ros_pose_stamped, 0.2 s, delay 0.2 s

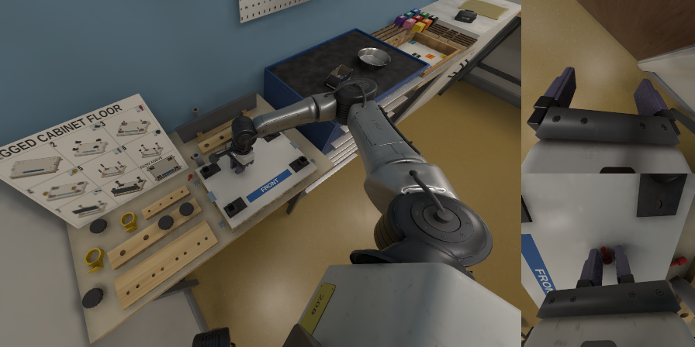R 481 -258 889, 5 27 -96, 99 -13 2, 23. L 78 362 393, -31 44 -84, 93 31 -19, 94. Base. Head -51 62. Camera 200 -50 1471, 30 -37 -88, -78 -63 0
right_pose: {position: {x: 0.4808, y: -0.2579, z: 0.8894}, orientation: {x: -0.743, y: -0.654, z: -0.109, w: 0.085}}
right_gripper: {position: 0.0228}
left_pose: {position: {x: 0.0781, y: 0.3618, z: 0.3928}, orientation: {x: -0.582, y: -0.764, z: -0.082, w: 0.267}}
left_gripper: {position: 0.0940}
base: {forward: 0.0000, left: 0.0000, turn_left: 0.000}
head: {pan: -0.893, tilt: 1.081}

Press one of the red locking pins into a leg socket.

right_pose: {position: {x: 0.4792, y: -0.2682, z: 0.8856}, orientation: {x: -0.709, y: -0.705, z: -0.015, w: 0.011}}
left_pose: {position: {x: 0.0778, y: 0.3619, z: 0.3929}, orientation: {x: -0.582, y: -0.764, z: -0.082, w: 0.267}}
head: {pan: -0.891, tilt: 1.081}
